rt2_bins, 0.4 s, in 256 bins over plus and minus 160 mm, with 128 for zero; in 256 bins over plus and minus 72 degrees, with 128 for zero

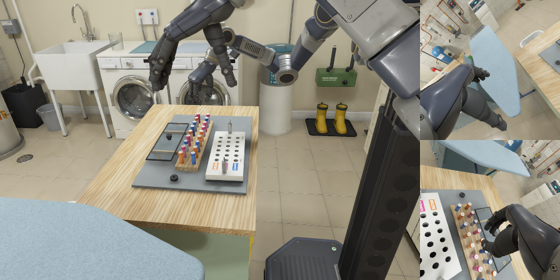R 513 -163 216, -1 0 -100, 75 67 0, 19, tips 15 29 124, 23 64 125, 7 63 125, -10 40 66, -21 39 59. L 420 361 471, 0 0 -100, -100 0 0, 96, tips 15 12 123, 21 -106 124, 4 -106 125, -13 -107 122, -28 -104 102. Base. Camera 321 816 627, 15 -85 -50, -99 -15 -5

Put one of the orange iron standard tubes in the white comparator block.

0 138 188 114 128 128 126 198 128 126 128 129 129 128 128 129 128 128 128 129 128 128 128 128 128 128 128 128 128 0 128 128 128 128 128 128 128 128 128 128 128 128 128 128 128 128 128 128
